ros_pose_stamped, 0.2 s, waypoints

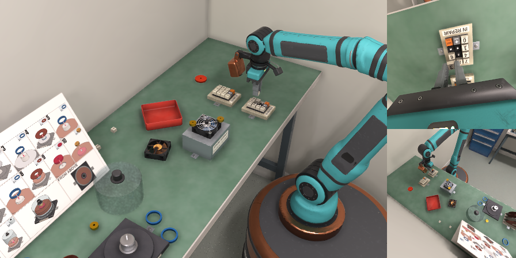R 402 -41 877, 2 -7 -100, -20 98 -7, 16. Base. Camera -305 1113 1817, 51 -57 -65, -75 -67 -1
pose: {position: {x: 0.4020, y: -0.0407, z: 0.8768}, orientation: {x: -0.102, y: 0.994, z: -0.034, w: 0.005}}
gripper: {position: 0.0160}
base: {forward: 0.0000, left: 0.0000, turn_left: 0.000}

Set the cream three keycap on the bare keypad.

pose: {position: {x: 0.3740, y: -0.0448, z: 0.8586}, orientation: {x: -0.080, y: 0.996, z: -0.034, w: 0.004}}
gripper: {position: 0.0110}
base: {forward: 0.0002, left: -0.0001, turn_left: 0.000}
